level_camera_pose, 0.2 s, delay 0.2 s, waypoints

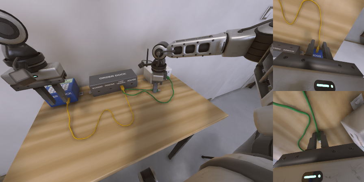R 103 324 398, 0 100 0, 15 0 99, 14. L -274 229 225, 0 100 0, -93 0 -38, 26. Base. Head -22 40. Camera 336, 0 64 76, 100 0 0
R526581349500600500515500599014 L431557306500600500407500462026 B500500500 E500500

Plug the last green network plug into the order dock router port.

R526577349500600500515500599000 L431557306500600500407500463026 B501500500 E501499
